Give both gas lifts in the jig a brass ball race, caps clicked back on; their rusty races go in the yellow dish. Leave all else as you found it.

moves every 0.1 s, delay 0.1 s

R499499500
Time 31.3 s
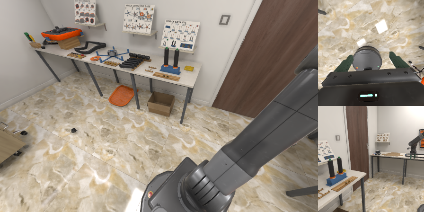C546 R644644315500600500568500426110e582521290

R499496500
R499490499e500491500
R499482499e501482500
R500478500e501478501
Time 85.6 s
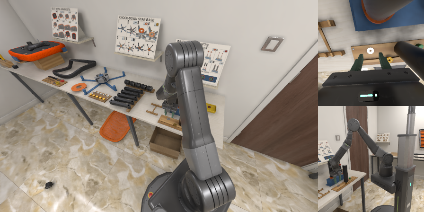C546 R523681387500600500590500457046e522544337

R500508499
hold
hold
hold
hold
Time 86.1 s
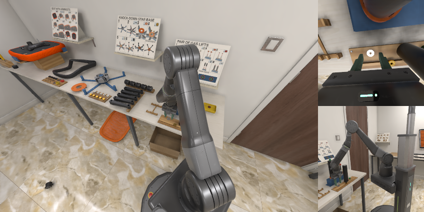C546 R523683387500600500590500457046e522545338

R500504500
R500509501
R500511501
R500509500
R500506499
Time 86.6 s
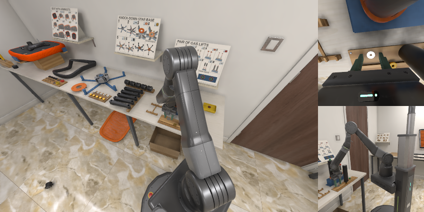C546 R523687387500600500590500457046e521549341

hold
hold
R500500500500500500473
hold
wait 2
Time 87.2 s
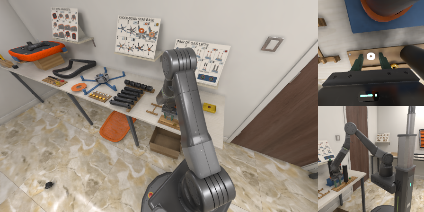C546 R523688387500600500590500457046e521549341

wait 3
R501500499500500500493
R501500499500500500504
hold
R500500499
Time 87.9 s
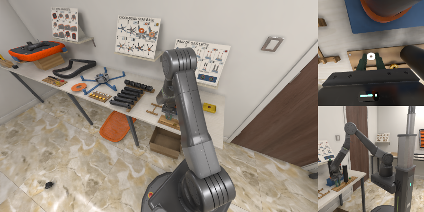C546 R523688388500600500590500457025e521549341

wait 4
R500493499
R500483499
R501468499
R501457499
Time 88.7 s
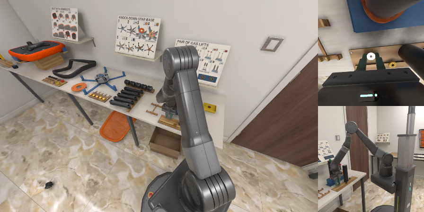C546 R523681387500600500590500457025e522544337

R502449500
R504446500
R506444500
R508445501
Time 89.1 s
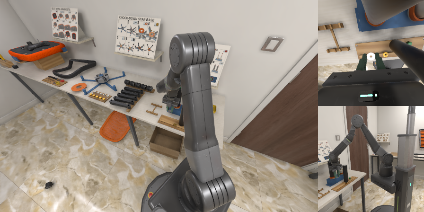C546 R525658388500600500590500457025e527532324

R512446502
R516447503
R520449504
R525452505
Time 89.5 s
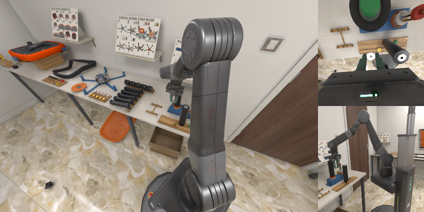C546 R531635389500600500590500457025e533524312

R532457507
R538462508
R544470509
R548477510
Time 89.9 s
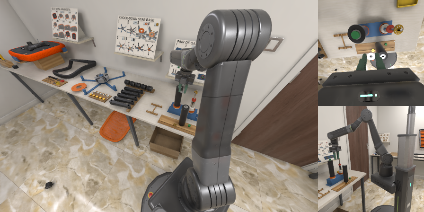C546 R547618393500600500590500457025e540521309

R549487511
R545494510
R534498507
R521499504
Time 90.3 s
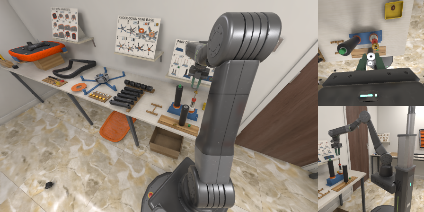C546 R566614397500600500590500457025e547523313

R510499501
hold
hold
hold
hold
